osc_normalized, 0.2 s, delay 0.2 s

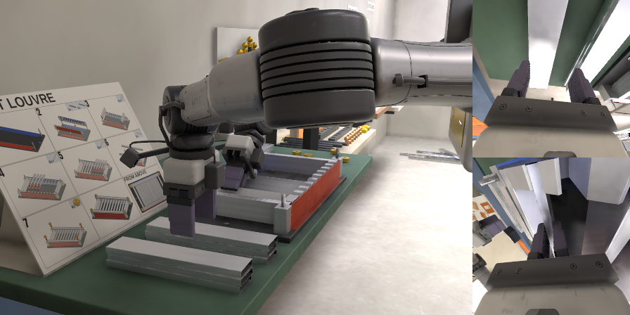R 516 3 57, 8 70 -71, -8 -71 -70, 11. L 487 292 88, 0 -4 -100, -7 -100 4, 66. Base. Camera 199 1008 365, 29 -93 -23, -95 -30 2

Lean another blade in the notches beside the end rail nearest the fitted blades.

[0.002, -0.001, 0.001, -0.004, -0.002, 0.001, 0.45, -0.001, 0.006, -0.008, 0.001, -0.002, -0.004, -0.40, 0.000, 0.000, 0.000]
